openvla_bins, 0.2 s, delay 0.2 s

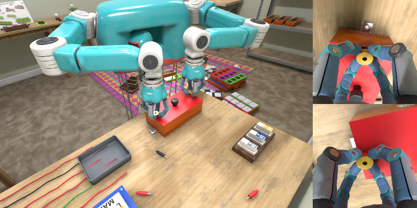R -3 35 606, 6 78 63, 95 14 -26, 17, tips 0 -15 121, 15 0 122, 0 15 121, -15 0 121. L 145 -49 697, 6 78 62, 99 -10 3, 18, tips 0 15 122, 16 0 122, 0 -16 122, -16 0 122. Base. Camera 481, -6 -78 -62

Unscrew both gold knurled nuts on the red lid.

128 128 128 130 152 146 47 128 126 128 131 128 128 128 131 128 125 128 128 128 128 128 130 151 146 50 128 131 128 131 128 128 128 125 128 125 128 128 128 128 128
